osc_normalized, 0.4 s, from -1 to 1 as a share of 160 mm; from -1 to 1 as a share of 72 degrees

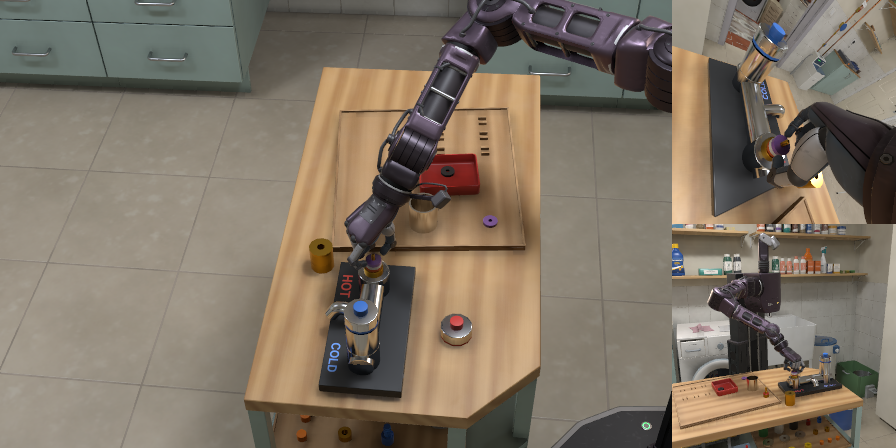R 500 -291 86, 0 0 -100, 96 29 0, 18, tips 13 18 91, 14 60 92, 6 38 53, -8 36 47, -18 35 42. Base. Camera 885 755 1319, -21 -67 -72, -93 35 -6

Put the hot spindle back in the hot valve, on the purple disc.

[0.004, -0.002, 0.033, 0.000, 0.000, 0.000, 0.39, 0.004, 0.010, 0.000, 0.003, -0.003, -0.002, 0.000, -0.003, 0.048, 0.001, -0.016, 0.041, 0.005, -0.006, 0.032, 0.000, 0.000, 0.000]
